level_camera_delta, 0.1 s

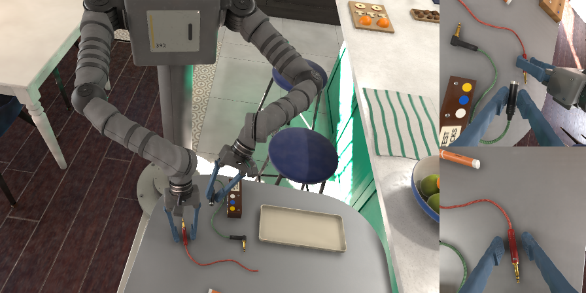R -41 928 433, 8 91 -41, -98 0 -18, 32. L 42 852 530, -44 80 -41, -88 -47 3, 15. Camera 946, 5 76 65, 100 -7 0

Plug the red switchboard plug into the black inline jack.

R500503499500500500490 L500500500500500500486
